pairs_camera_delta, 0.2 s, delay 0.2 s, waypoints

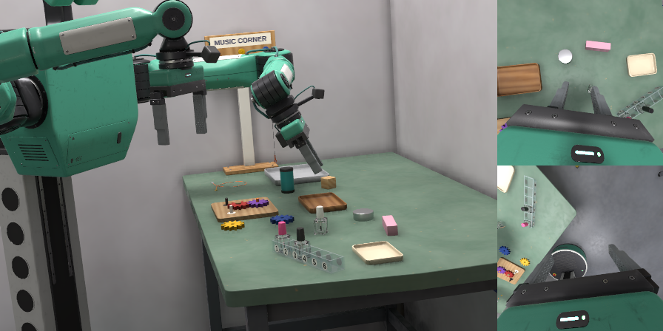R -122 -61 1387, 8 98 19, -51 21 -84, 110. L 160 0 1751, 53 84 13, -12 23 -97, 45. Camera 502, -8 -98 -19

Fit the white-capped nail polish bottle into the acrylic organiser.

R: position x=+0 y=+0 z=+0 | L: position x=-5 y=+50 z=-34 rotation rx=-2.1 ry=-3.6 rz=-7.1
